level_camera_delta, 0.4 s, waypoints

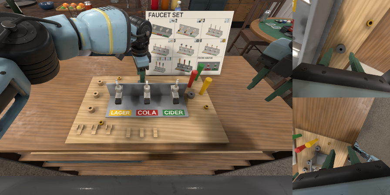R 324 243 221, 0 100 0, 50 0 -86, 40. L -26 372 433, 0 100 0, -27 0 96, 52. Base. Head 0 51. Camera 437, 0 78 63, 100 0 0

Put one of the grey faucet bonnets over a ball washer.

R500500500 L500538499500500500500
